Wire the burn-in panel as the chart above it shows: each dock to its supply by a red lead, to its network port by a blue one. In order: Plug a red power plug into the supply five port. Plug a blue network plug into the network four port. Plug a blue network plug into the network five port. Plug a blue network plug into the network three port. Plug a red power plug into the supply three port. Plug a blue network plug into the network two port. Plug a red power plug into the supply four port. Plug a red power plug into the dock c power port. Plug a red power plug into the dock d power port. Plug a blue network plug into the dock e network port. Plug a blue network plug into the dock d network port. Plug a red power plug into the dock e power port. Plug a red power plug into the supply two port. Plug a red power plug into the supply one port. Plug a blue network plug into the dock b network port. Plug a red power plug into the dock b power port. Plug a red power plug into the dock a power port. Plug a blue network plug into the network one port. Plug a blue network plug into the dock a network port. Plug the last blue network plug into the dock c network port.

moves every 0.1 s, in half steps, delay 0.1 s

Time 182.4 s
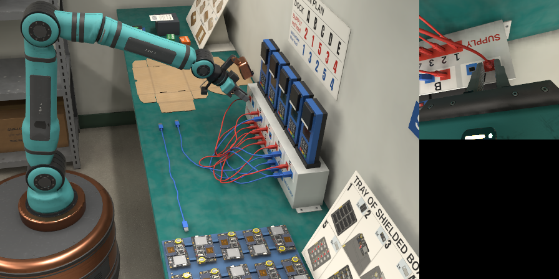C535 R539751677573567516478500598022

R497496499
R491482497
R480466494500498500505
R457456490500486500500
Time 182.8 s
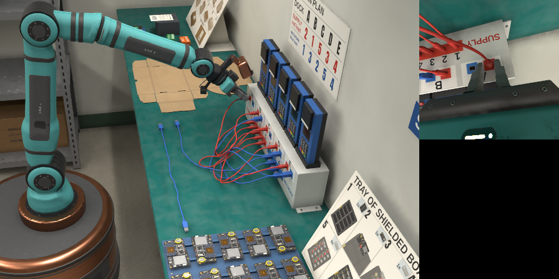C535 R538750677573567516478500598022

R440456485500472500500
R429462482500462500500
R424468483500456500500
R421478482500454500500
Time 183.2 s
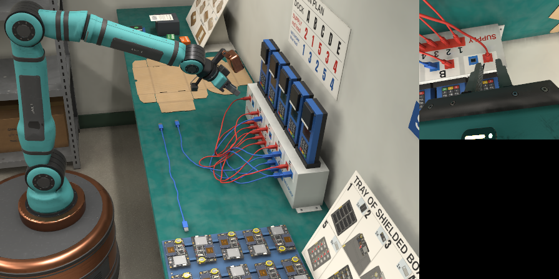C535 R528742674569567528462500592027

R420486483500454500500
R419492482502454499500
R416500481500454500500
R415506480501452502500
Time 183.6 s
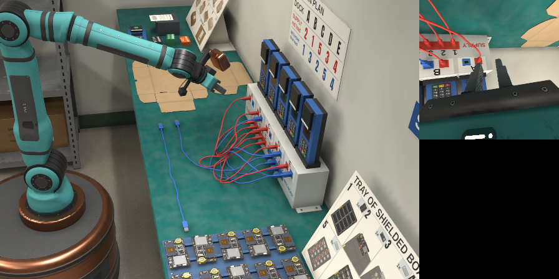C535 R513740671558566547437501578027

R415510480501452502500
R415512480501454502500
R415510480498454501500
R412510479499454503500
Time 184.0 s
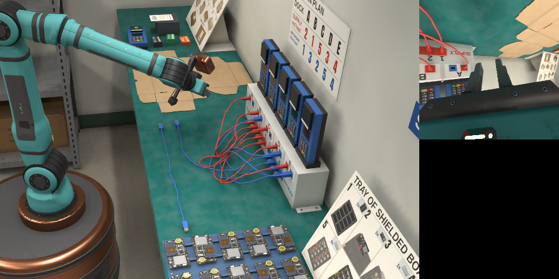C535 R498742668543566562417501556027

R414512478499452503500
R414512478499452503500
R415514480498454501500
R417520480499454503500
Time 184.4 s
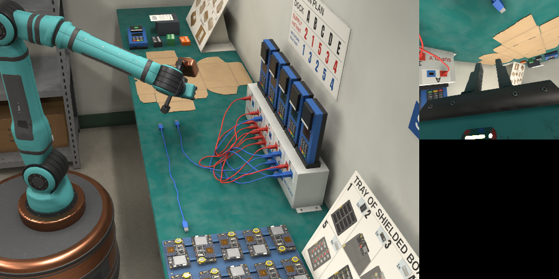C535 R482744664523566571405501530027

R425532480499456503500
R434544484499456503500
R441556484499458503500
R445564486499460503500
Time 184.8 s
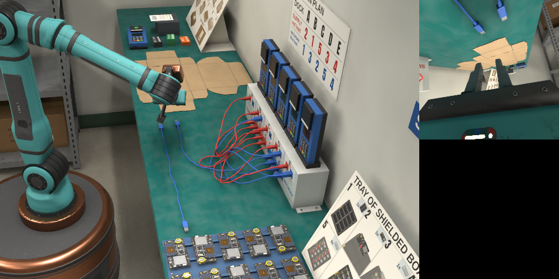C535 R469750661503566575400501503027

R452568486498462504500
R460558490497470502500
R470544491498476501500
R481524496
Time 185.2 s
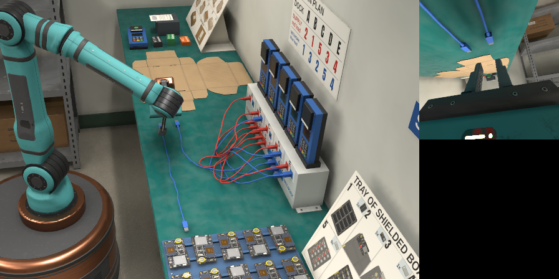C535 R461761658486566574402501481027

hold
hold
hold
hold
R498512504
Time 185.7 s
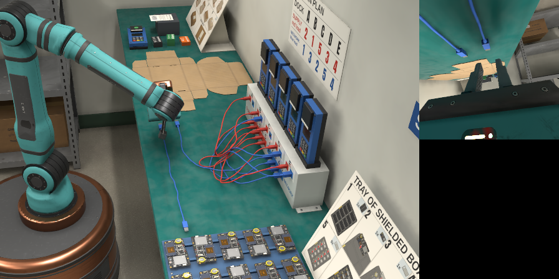C535 R460763658483566573403500477027

R497526509498502501500
R494542513
R494548513500504500500
R497546509
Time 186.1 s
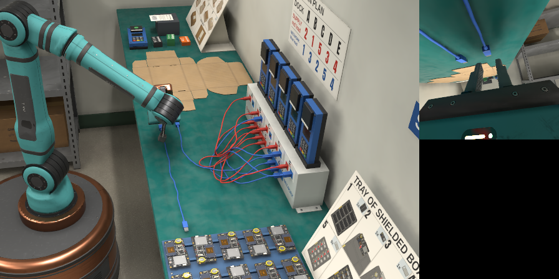C535 R459769660483567573402500478027

R497536507
R498520504
hold
hold
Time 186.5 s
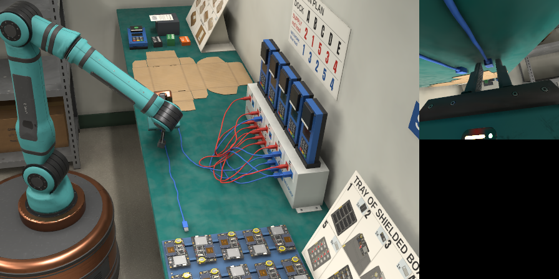C535 R459775661484566573402500479027

hold
R497498499500500500473
hold
hold
hold
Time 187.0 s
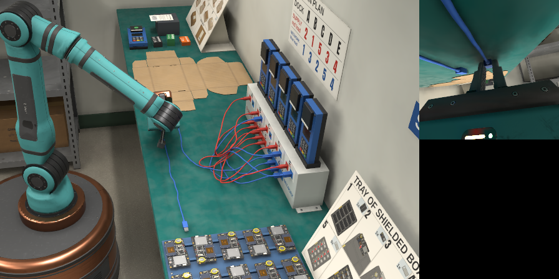C535 R459775661484566573402500479014

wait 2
R501482497500504500500
R503464493500508500500
R513436484499516498500
R526418478499524498500
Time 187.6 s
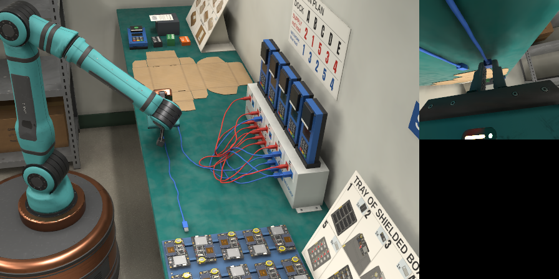C535 R460772660487566574402500482014

R543406471500534500500
R556406468500540500500
R565408464502542499500
R567412463501542497500
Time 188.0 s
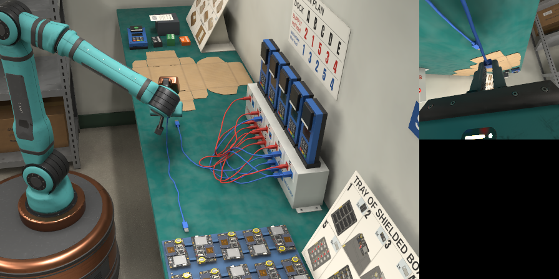C535 R468755654502567574400499504014

R572422460502544499500
R578436458500544500500
R587456454500544500500
R595474447499544498500
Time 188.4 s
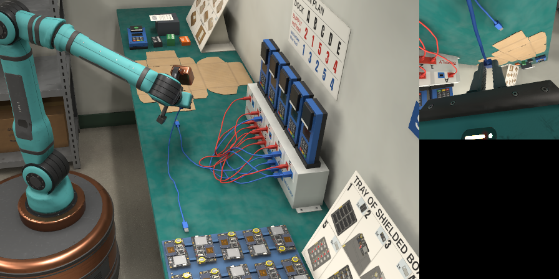C535 R482742647522567571405499530014

R600486444501544497500
R603494442501544497500
R606498442499544498500
R604500443499544498500
